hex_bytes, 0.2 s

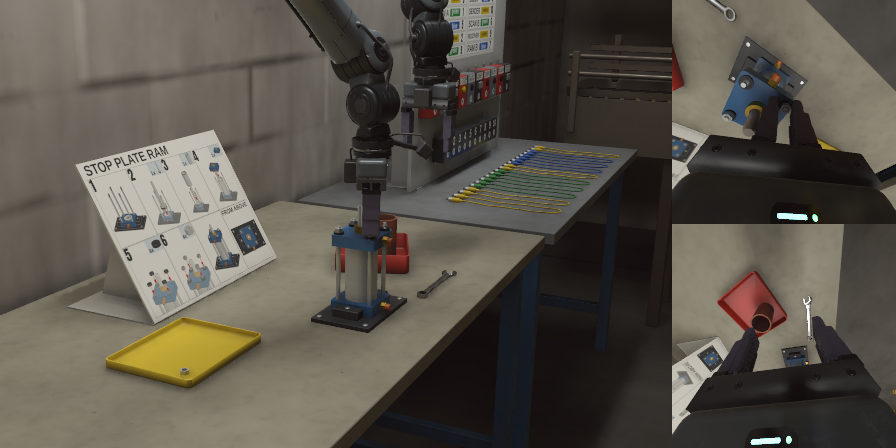R 187 309 1748, 0 100 0, 90 0 -45, 76. L 63 396 1433, 0 100 0, -6 0 -100, 20. Base. Camera 564, 0 26 96, 100 -1 0

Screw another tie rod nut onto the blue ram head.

80080080080080080031F7F880C80580880B295C8C800800800
